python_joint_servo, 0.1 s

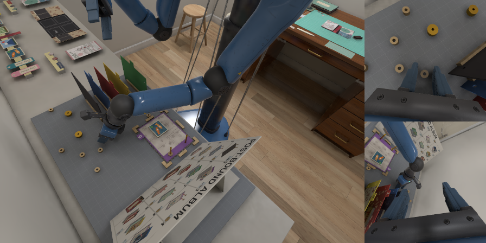R joints 23 6 139 68 -107 64, 450 -158 363, 47 77 -44, 39 28 88, 75. L joints -22 20 71 12 -64 155, 603 -45 32, 35 -35 -87, -70 -71 0, 34. Torso joints 717. Base. Camera 651 390 670, -43 -37 -82, -74 67 8
right.servo_j([0.400, 0.107, 2.419, 1.182, -1.863, 1.118])
right.gripper.move(0.075)
left.servo_j([-0.390, 0.356, 1.244, 0.213, -1.120, 2.704])
left.gripper.move(0.034)
torso.move(0.717)
base.move(0.000, 0.000, 0.000)

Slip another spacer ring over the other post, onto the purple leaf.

left.servo_j([-0.390, 0.357, 1.234, 0.214, -1.111, 2.702])
